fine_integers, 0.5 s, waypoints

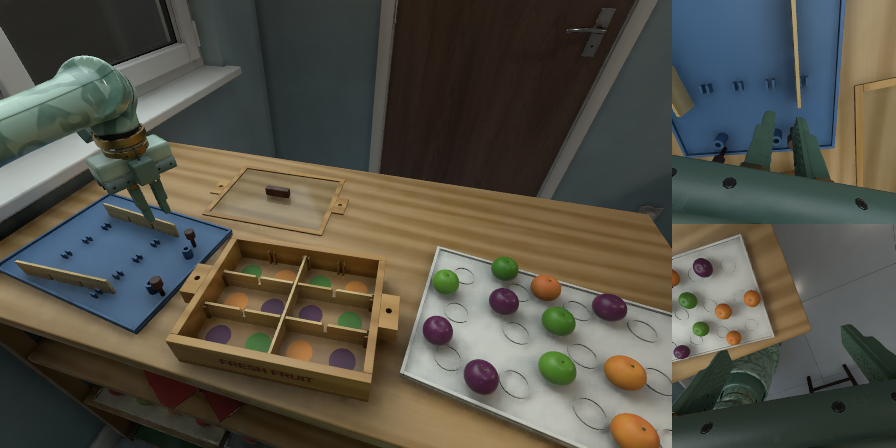R 542 -384 303, 0 0 -100, 0 -100 0, 110. L 466 529 90, 0 -1 -100, 97 -24 0, 19. Base. Head 26 41. Camera 197 37 456, 68 33 -66, 44 -90 0
54189,-38423,30300,-31410,2,7,11000,46558,52857,9006,24670,19316,-96,1892,0,0,0,4550,7179

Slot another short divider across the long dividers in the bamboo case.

54228,-38437,30270,-31414,3,7,11000,47627,61552,7289,21257,23038,-61,1892,7,6,0,4550,7179
